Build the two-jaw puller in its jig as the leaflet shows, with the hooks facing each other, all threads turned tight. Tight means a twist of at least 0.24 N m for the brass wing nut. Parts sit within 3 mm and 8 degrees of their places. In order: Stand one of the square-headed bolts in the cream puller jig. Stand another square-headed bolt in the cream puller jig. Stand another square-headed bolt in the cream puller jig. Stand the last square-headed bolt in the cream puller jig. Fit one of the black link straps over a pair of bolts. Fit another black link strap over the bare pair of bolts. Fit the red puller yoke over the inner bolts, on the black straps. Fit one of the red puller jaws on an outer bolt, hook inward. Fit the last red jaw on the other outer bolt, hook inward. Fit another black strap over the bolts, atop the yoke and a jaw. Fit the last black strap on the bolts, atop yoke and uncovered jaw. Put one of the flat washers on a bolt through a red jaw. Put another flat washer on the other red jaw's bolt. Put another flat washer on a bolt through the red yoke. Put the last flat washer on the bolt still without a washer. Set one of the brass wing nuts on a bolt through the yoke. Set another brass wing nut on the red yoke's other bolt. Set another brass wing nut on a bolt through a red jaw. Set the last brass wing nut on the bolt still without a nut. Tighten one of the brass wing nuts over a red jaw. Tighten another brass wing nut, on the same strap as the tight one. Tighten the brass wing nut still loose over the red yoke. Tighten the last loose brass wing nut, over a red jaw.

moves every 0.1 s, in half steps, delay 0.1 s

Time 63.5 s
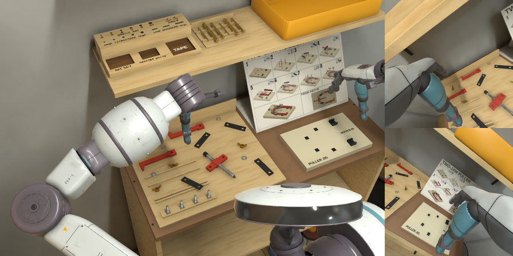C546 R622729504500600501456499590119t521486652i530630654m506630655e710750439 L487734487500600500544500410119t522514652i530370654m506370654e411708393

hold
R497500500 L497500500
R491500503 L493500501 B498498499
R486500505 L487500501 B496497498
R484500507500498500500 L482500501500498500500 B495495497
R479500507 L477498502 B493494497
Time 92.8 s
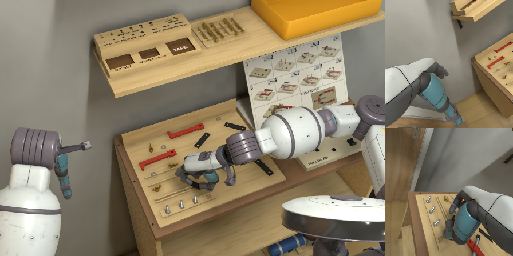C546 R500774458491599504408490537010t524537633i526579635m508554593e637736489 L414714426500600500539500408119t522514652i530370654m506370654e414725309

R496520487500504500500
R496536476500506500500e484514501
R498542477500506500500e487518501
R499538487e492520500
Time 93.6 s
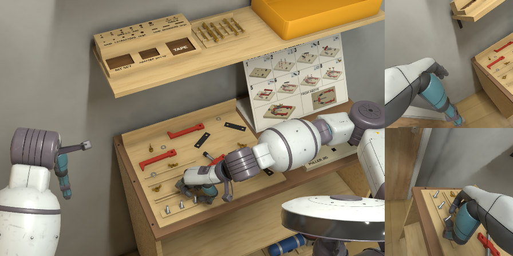C546 R500785454491599504409490541010t524537633i526579635m508554593e634741489 L414714426500600500539500408119t522514652i530370654m506370654e414725309

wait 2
Rt500501500i500499500
Rt500504500i500495500
hold
Rt500504500i500495500
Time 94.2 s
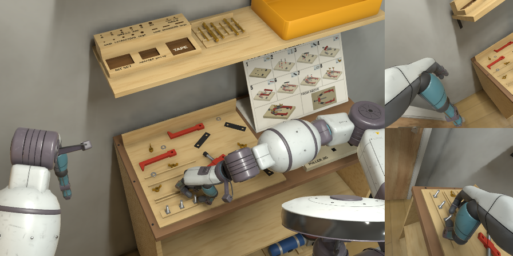C546 R500785454491599504409490541007t524539634i526577635m508554593e634741489 L414714426500600500539500408119t522514652i530370654m506370654e414725309

Rt500503500i501495500
Rt500503500i501495500
Rt500503499i501495500
Rt500504499i500495500
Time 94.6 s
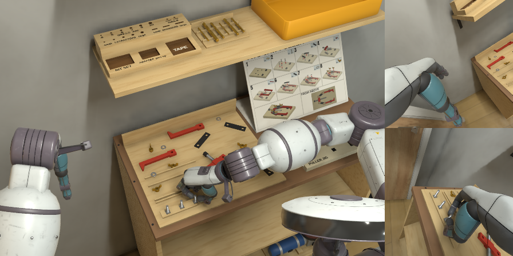C546 R500785454491599504409490541000t524542634i527571635m508554593e634741489 L414714426500600500539500408119t522514652i530370654m506370654e414725309

Rt500504500i500495500
Rt500500499i500500499
Rt500501499i500498498m500500498
R500500500t501502498i501498498m500499496
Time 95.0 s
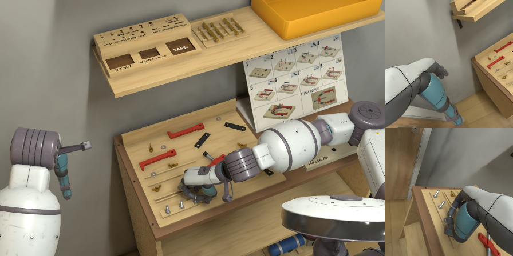C546 R500785454491599504409490541000t524544633i527569635m508554592e634741489 L414714426500600500539500408119t522514652i530370654m506370654e414725309

R500498500t501503499i501497499
R500492500m500500496
R500484500t500503499i500497499m500500496
R500472500m500500496
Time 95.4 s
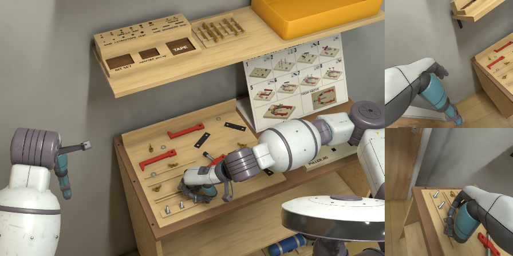C546 R500784454491599504409490541000t524544633i528568635m508554588e634741489 L414714426500600500539500408119t522514652i530370654m506370654e414725309

R500466500m500500496
R500478500m500500496
R500492500
Rm500501498
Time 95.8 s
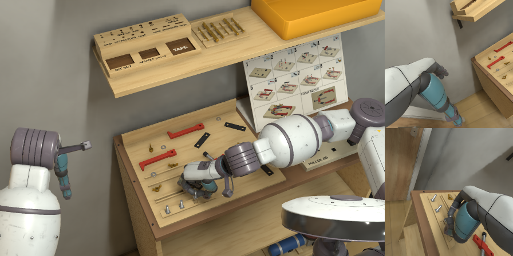C546 R500779454491599504409490541000t524544633i527568635m509554582e634738489 L414714426500600500539500408119t522514652i530370654m506370654e414725309

hold
R500496500
R501474501
R510454504e510466499
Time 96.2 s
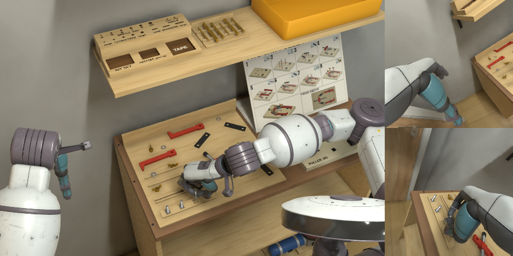C546 R500777454491599504409490541000t524544633i527568635m509555581e634737489 L414714426500600500539500408119t522514652i530370654m506370654e414725309

R542458518500500497500e544466496
R574476531497500494500e579484493
R591492540496502493500e601494489
R596498541496502493500e599496482
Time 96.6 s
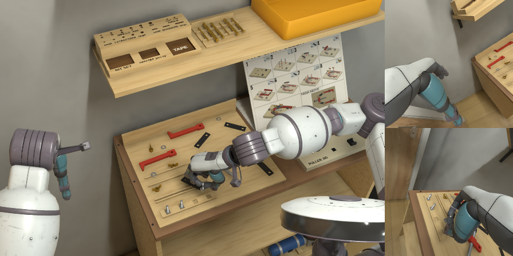C546 R513771460494600503409493542000t524544633i527568635m509555581e648732488 L414714426500600500539500408119t522514652i530370654m506370654e414725309

R596500541496500493500e602496476
R594500540497500491500
R594500540496502490500
R596502541494502491500
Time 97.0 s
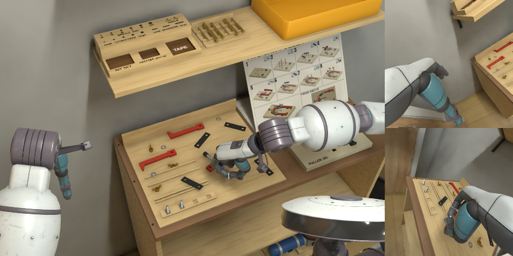C546 R531771467498600502409498542000t524544633i527568635m509555581e670732482 L414714426500600500539500408119t522514652i530370654m506370654e414725309

R596502541496500493500e594496459
R596500541497500491500
R594498540496502490500
R593500541496502490500
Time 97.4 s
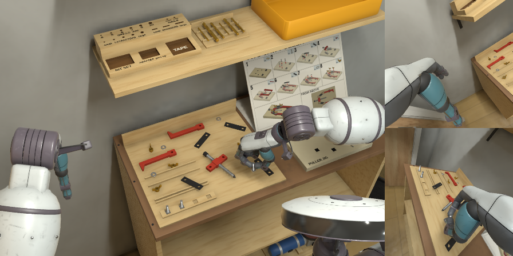C546 R552771476503600499410503543000t524544633i527568635m509555581e690733473 L414714426500600500539500408119t522514652i530370654m506370654e414725309

R593502541497502491500
R594502540497500491500e569496450
R594498540497500491500
R594498543496502493500
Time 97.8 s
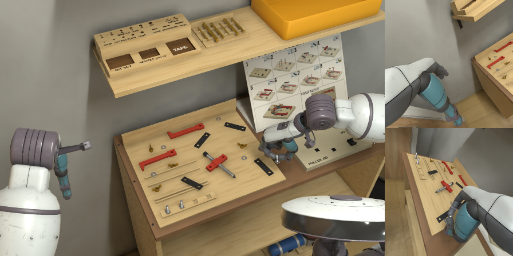C546 R573771484509600497410509543000t524544633i527568635m509555581e706733462 L414714426500600500539500408119t522514652i530370654m506370654e414725309

R594502540494502491500
R594500540496502490500
R593500541497500491500e543498455
R594500543497500491500e540494455
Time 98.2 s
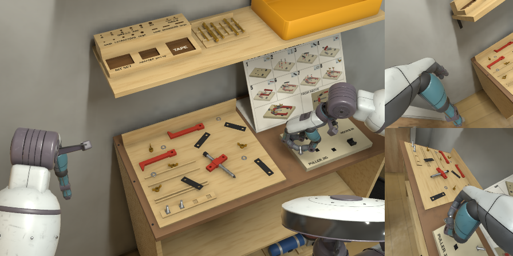C546 R593771493514599494412515544000t524544633i527568635m509555581e717734451 L414714426500600500539500408119t522514652i530370654m506370654e414725309

R594500540497502491500
R593500538497502491500
R590508538497500491500
R579518535497500491500
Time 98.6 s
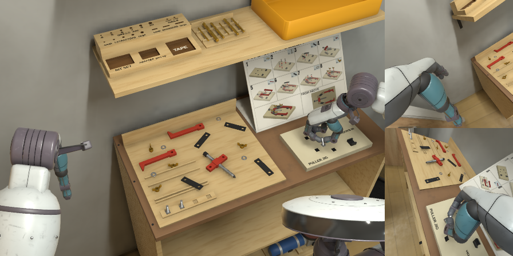C546 R616771503520598492413522544000t524544633i527568635m509555581e725734442 L414714426500600500539500408119t522514652i530370654m506370654e414724308

R548534521
R518542507
R501530499
R499510499
